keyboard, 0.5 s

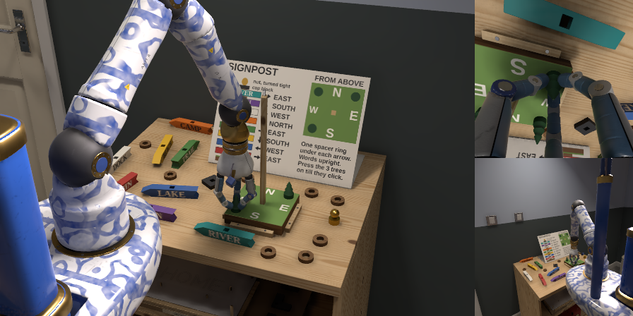R -19 849 1225, -1 100 -1, -80 -1 59, 15, tips 0 -16 146, 13 7 146, -13 7 146. Base. Camera 1666, -1 51 86, 100 2 0

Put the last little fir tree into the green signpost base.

> f3 z9 thumb 0 -16 5 index 18 10 8 middle -19 11 8
